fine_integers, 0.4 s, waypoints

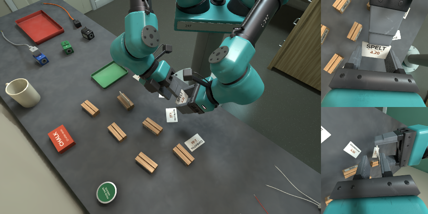R 721 -227 931, 18 68 -71, 19 69 70, 28. L 736 -183 909, -17 -67 -72, -96 28 -3, 59. Camera 1085 -234 1412, -53 -5 -84, -9 100 0
72143,-22726,93084,3716,27996,11507,2801,73590,-18289,90941,14736,-19867,6252,5941

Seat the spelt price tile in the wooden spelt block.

72215,-22525,92821,3697,27989,11511,2801,73594,-18574,91186,14929,-19374,6244,5734
